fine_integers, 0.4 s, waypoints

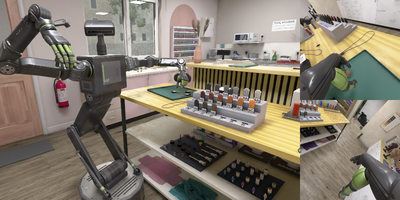R 287 -423 352, 0 0 -100, 100 0 0, 96, tips 15 -12 123, 21 106 124, 4 106 125, -13 107 122, -28 104 102. L 312 538 76, -24 -17 -96, -82 56 11, 27, tips 15 -18 124, 15 -76 125, 6 -44 74, -10 -40 66, -21 -39 60. Base. Camera 1020 -844 421, -57 77 -28, 81 59 -2
28750,-42254,35207,-22212,-22204,-8,9600,1494,-1204,12306,2112,10565,12424,394,10633,12532,-1255,10668,12163,-2815,10436,10223,31224,53844,7559,13513,-25024,521,2748,1470,-1750,12414,1519,-7632,12547,619,-4365,7412,-1014,-4037,6580,-2135,-3907,5957,0,0,0

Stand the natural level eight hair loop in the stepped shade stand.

28759,-42213,35199,-22202,-22202,-4,9600,1492,-1200,12307,2112,10562,12425,393,10631,12533,-1256,10666,12164,-2816,10434,10224,24025,61588,5319,12606,-24387,2718,2768,1481,-1766,12415,1518,-7636,12545,617,-4366,7424,-1023,-4100,6497,-2105,-3906,5954,10,-12,1
